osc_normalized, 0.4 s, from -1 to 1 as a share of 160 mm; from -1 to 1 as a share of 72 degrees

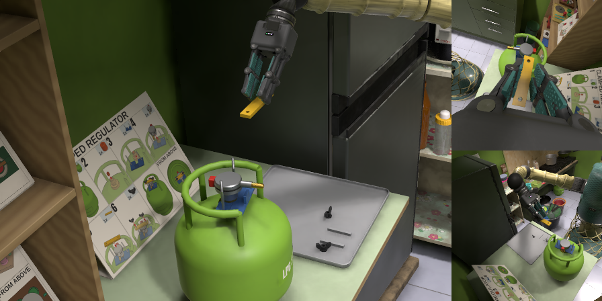R 744 -126 439, 3 73 -68, 100 -4 -1, 23. Camera 131 1133 1167, 41 -74 -53, -89 -45 -7

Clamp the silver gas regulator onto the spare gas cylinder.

[0.206, 0.519, -0.179, 0.003, -0.004, 0.133, 0.99]
